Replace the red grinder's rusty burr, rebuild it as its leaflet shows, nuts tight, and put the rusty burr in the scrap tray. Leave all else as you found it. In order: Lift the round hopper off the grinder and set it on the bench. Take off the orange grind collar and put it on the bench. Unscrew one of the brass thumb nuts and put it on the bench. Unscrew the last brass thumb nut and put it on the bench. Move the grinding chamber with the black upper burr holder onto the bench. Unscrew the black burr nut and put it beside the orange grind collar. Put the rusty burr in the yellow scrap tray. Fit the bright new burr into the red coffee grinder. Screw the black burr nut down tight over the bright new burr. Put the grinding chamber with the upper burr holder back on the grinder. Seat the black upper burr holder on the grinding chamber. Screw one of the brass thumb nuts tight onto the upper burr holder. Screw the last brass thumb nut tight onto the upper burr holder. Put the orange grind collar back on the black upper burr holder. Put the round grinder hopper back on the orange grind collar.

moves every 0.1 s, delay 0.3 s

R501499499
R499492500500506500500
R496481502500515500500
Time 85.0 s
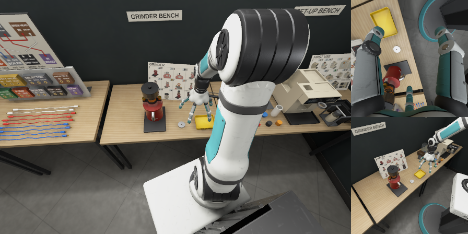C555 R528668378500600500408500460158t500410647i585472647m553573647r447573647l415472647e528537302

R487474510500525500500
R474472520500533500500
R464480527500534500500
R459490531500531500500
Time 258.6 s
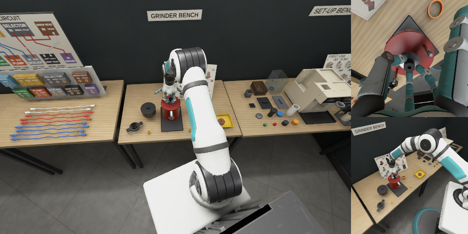C555 R490706431500600500494500400029t500478647i612463630m513518647r487518647l389464631e509581353

R501499499500510500500t500504497m498496497r502497498l499500499
R501499499501523500500t500509495i498501501m495494495r503495496l502501502
R501499500501539500500t500513493i495502504m494493494r505493494l505502505
R501499499500549500500t500511494i493502505r504493495l507502506
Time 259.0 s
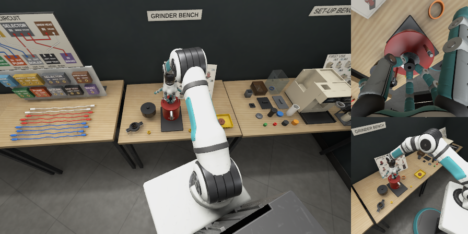C555 R490706431500600499491499400022t500480647i611464631m511515648r489515647l389464630e510581353

R501499499500551500500i495501504m494492495l507502506
R501498499500551500500r505493496l506502505
R500498499500552500500t500510495i499500500
R500498499500552500500
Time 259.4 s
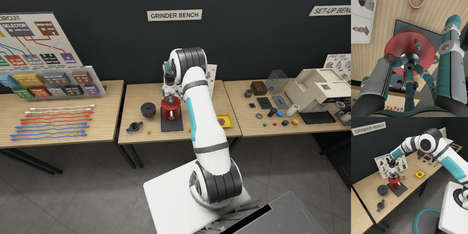C555 R490707431500600500437500422021t500482646i602467639m511515646r489515646l394466636e510581353

R501498499500551500500
R501498499500551500500i495502503l501500500
R501498499500552500500i494502504
R501498499500552500500
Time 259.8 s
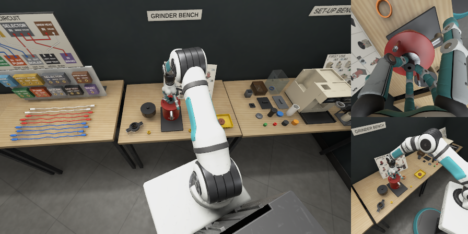C555 R490707431500600500401500489021t500482646i599467640m511515646r490515646l400468640e510581353

R501498499500551500500
R501498499500551500500
R501499499500551500500
R501499499500552500500
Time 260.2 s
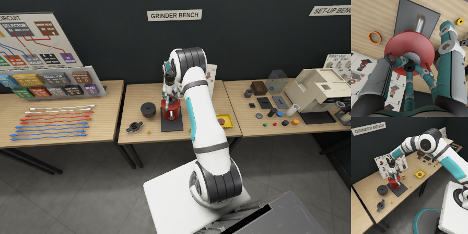C555 R490707431500600500421500562021t500482646i594469643m511515646r490515646l405469643e510581353

R501498499500552500500
R501498499500551500500
R501498499501551500500
R501498499501552500500
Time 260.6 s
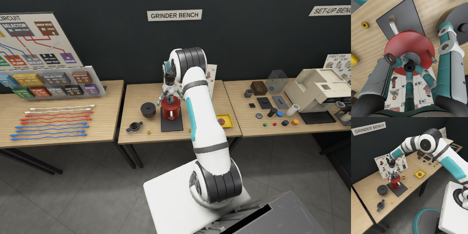C555 R490707431500600500488500599021t500482646i593469644m511515646r490515646l405469643e510581353

R501498499500552500500
R501499499500551500500
R501499499500551500500
R501498499500551500500
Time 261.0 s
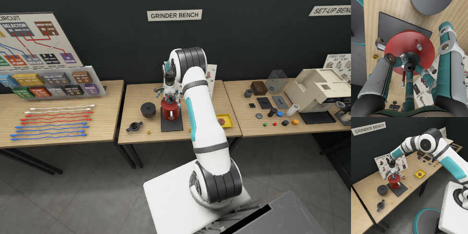C555 R490707431500600500561500579021t500482646i593469644m511515646r490515646l405469643e510581353

R501498499500551500500
R501499499501552500500
R501499499501542500500
R501498499500521500500
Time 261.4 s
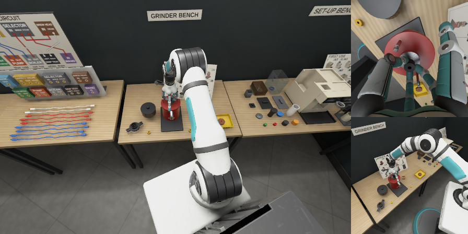C555 R490707431500600500599500515021t500482646i593469644m511515646r490515646l405469643e510581353

R501498499500506500500
hold
hold
hold
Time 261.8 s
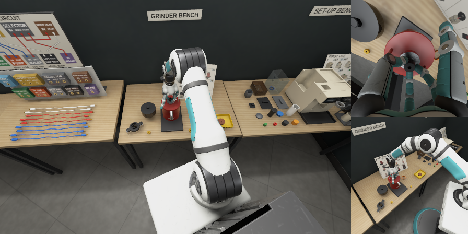C555 R490707431500600500594500467021t500482646i593469644m511515646r490515646l405469643e510581353

hold
hold
hold
R501498499500501500500t500506497m496495497r502496498l497499498
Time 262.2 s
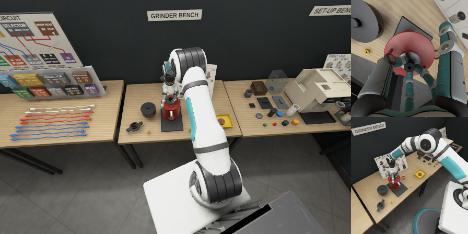C555 R490707431500600500594500467021t500482646i593469644m511515646r490515646l405469643e510581353

R501498499500502500500t500501500m500499500r500499500l499500500
R501498499500497500500t500499500m500501500r500501500
R501498499500488500500m500501500r500501500
R501498499500472500500t500500499m500501499r499501499
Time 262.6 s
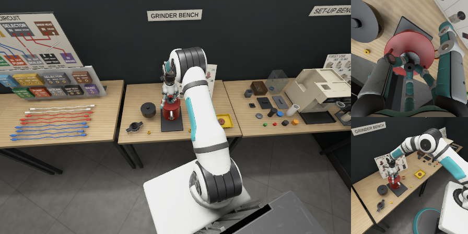C555 R490707431500600500594500466021t500482646i593469644m511515646r490515646l405469643e510581353

R501499499500457500500t500499499m501501499l501500500
R500499499500450500500t500495500i504499498m503504500r497504500l497499498
R500499499500448500500t500494500i510497493r497504501l490497493
R501499499500448500500i510497493l488496492
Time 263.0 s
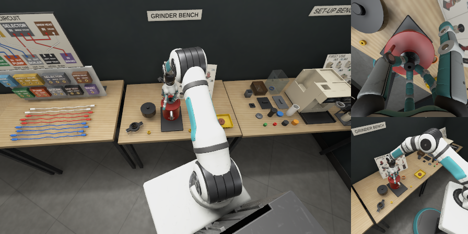C555 R490706431500600500600500495024t500480647i593469644m512516646r489516646l405469643e510581353

R501499499500449500500t500499500i509497493l488496490
R501499500500449500500i510497492l493498494
R501500500499449500500i509497493r499502500
R501500500499449500500r499501500l497499498
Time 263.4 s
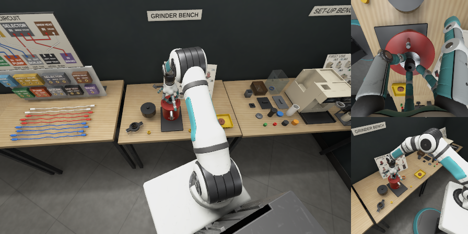C555 R490706431500600500575499567033t500474646i602467638m515520646r486518646l395466636e510580353

R501499499500449501500l496499497
R501498499500449501500i501500499
R501499499500449500500t500501500m499499500r501500500l496498496
R501499499500448500500t500505498i500500499m497496498r503496498l498499498
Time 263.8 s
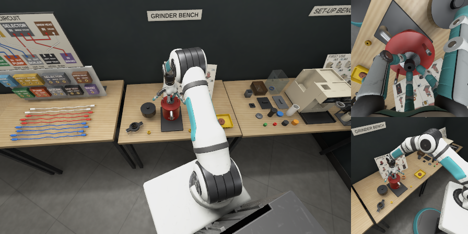C555 R490707431500600500516500599034t500475646i612464630m515520647r485520646l393465634e509581353

R500499499500448500500t500501500i502499498m499499500r501499500l497499497
R501499499500449500500t500499501i503499497m501501501r500500501l497499497
R501499499500449500500t500498501m501501501r499501501
R501499499500449500500m502501501l497499497
